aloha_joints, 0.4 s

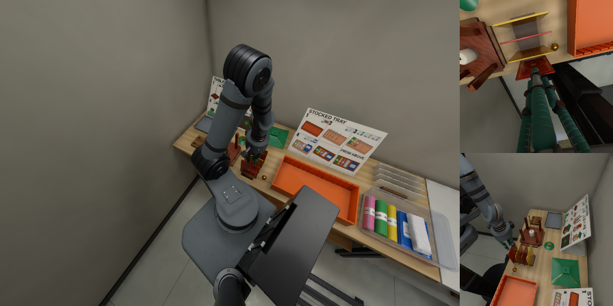R joints 15 83 21 141 -4 20 -57, 180 -279 185, 1 -1 -100, -74 -68 0, 25. Torso joints 860. Camera -13 116 882, 37 -42 -83, -75 -67 0
[0.256, 1.454, 0.370, 2.467, -0.064, 0.348, -0.994, 0.19, 0.860]

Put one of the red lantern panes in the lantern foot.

[0.160, 1.554, 0.443, 2.478, 0.005, 0.225, -0.996, 0.19, 0.860]
